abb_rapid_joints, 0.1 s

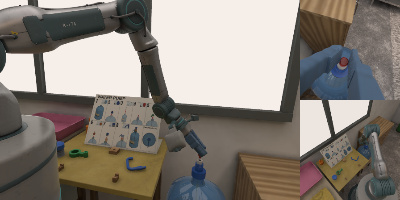R joints 27 64 93 -99 35 -33, 556 -431 105, 9 -69 -72, -99 -13 0, 16. Torso joints 328. Base. Camera -159 -501 465, 90 39 -21, 41 -91 3
MoveAbsJ [27.3,64.2,93.2,-99.3,35.5,-32.8], vmax, fine, tool0;
g_MoveTo 16.2;
Set_torso [328.2];
Set_base [0.0,0.0,0.0];

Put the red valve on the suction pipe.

MoveAbsJ [27.5,64.2,93.0,-99.0,35.1,-33.2], vmax, fine, tool0;
g_MoveTo 12.8;
